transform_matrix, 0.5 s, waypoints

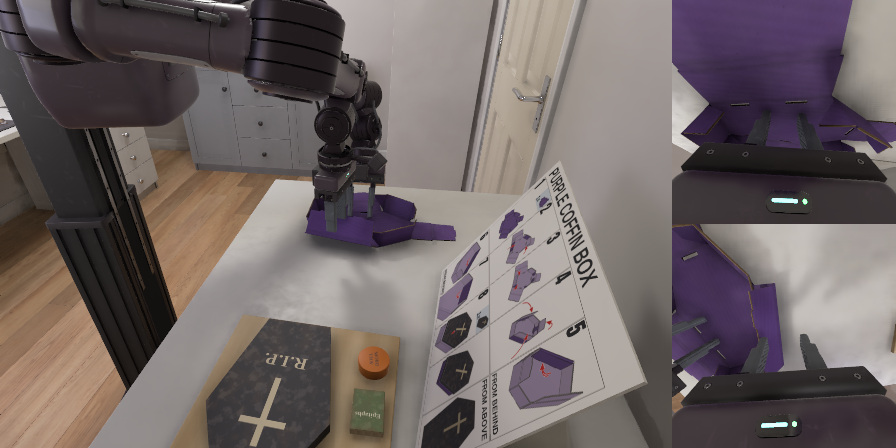R 404 -47 886, 0 0 -100, -39 -92 1, 45. L 466 94 818, -8 -47 -88, 98 -18 0, 38. Base. Camera 388 -748 1320, 2 84 -54, 100 -3 -2
right matrix: 0.922 -0.388 -0.003 0.404 -0.388 -0.922 -0.005 -0.047 -0.001 0.006 -1.000 0.886; gripper: 0.045
left matrix: 0.160 0.984 -0.084 0.466 0.865 -0.180 -0.468 0.094 -0.475 0.002 -0.880 0.818; gripper: 0.038
base: 0.000 0.000 0.000

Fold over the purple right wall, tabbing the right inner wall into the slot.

right matrix: 0.922 -0.386 0.035 0.420 -0.387 -0.918 0.090 -0.012 -0.003 -0.096 -0.995 0.881; gripper: 0.046
left matrix: 0.160 0.984 -0.083 0.464 0.867 -0.181 -0.464 0.094 -0.471 0.002 -0.882 0.810
